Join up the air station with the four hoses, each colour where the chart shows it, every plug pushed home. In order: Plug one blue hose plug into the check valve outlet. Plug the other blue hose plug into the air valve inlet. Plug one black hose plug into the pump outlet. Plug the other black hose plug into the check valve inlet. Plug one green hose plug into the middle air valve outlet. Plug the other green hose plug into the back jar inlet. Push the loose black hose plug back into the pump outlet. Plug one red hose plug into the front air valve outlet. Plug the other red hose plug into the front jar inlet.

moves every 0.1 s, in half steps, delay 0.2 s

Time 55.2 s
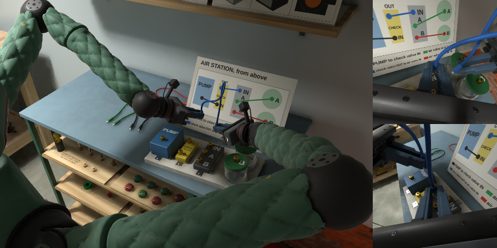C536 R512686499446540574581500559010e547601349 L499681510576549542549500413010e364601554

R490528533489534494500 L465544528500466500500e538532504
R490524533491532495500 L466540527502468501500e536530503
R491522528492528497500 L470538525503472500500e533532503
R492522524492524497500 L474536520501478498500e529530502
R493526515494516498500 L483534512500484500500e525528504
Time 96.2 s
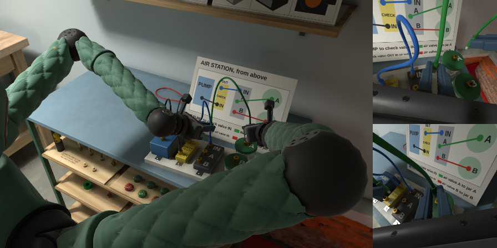C536 R540683495481549585598500522010e538586343 L506687499568550554562500422011e383632558

R497516498 L485550509e503538505
L491542505500498500500e503534505
L493538502e510532500
R496496502498500499500 L494530501
L496518499
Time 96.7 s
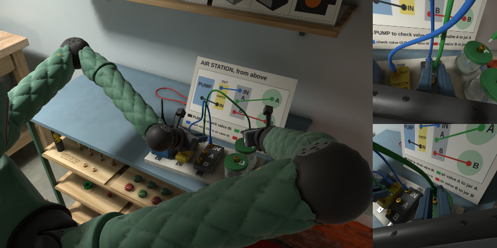C536 R541688496481550585598500521010e541591343 L502702503564550558567500426011e384640559

R498496499
hold
L498496499
hold
hold
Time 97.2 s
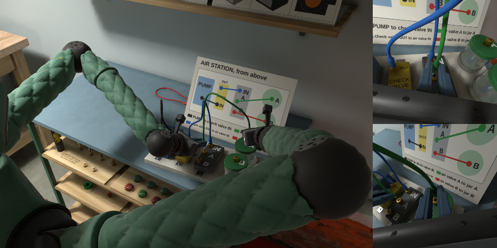C536 R540688496481550584598500521010e540590344 L502705503564550558567500426011e384642560

hold
R496498499
R494500501
R492502501 L498498499501500498500
R492502501 L500500497
R492502501 L502502497
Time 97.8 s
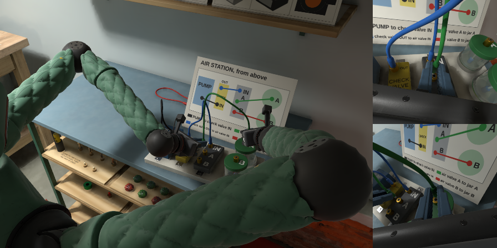C536 R540689496482550584598500521010e541591344 L502705503564550558567500426011e384642560

R490500503 L504502495
R492502501 L501502496
R496504499 L500504497
R496506499 L498506499
R497508500 L497508500
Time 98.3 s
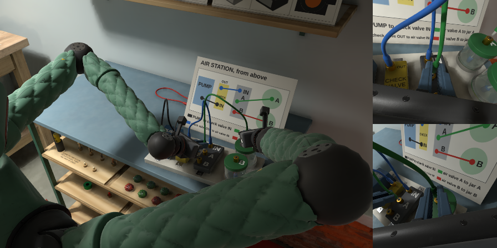C536 R539691496481550584598500521010e542593344 L503707502564550558567500426011e386644559

R497508500 L497508500
R498506499 L498508499
R498506499 L497510500
R497510500500500500500 L497512500500500500500
R497512500500500500500 L497512500
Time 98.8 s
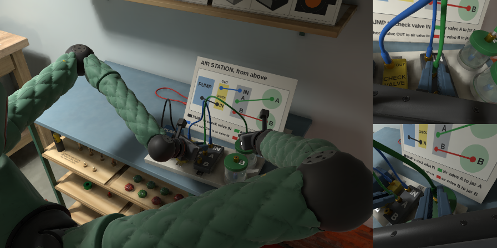C536 R539693496482550585598500521010e543596343 L503709502564549559567500426011e386645559

R498512499 L497514500e508508496
R498514499 L500516500
R498518499 L499518502
R497518500 L499514502
hold
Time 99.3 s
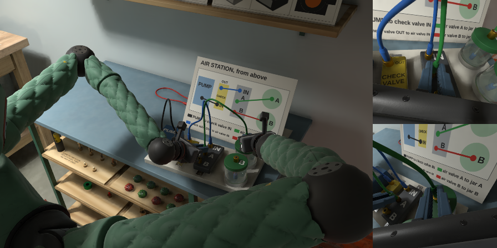C536 R539695496481549585598500521010e546601342 L503711502565548559567500426011e387647559

hold
R497506500 L499508502
R497502500 L499504502
R496496502 L499498502
R496492502 L497492500
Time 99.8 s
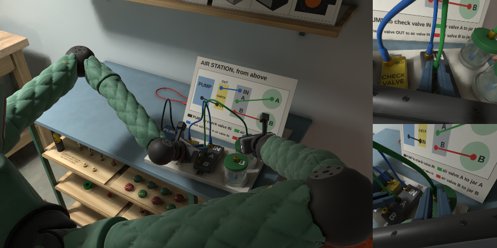C536 R539695496481549585598500521010e546601342 L503711502565548559567500426011e387647559

R496490502
hold
hold
R497500500 L498502499
R497510500 L498510499
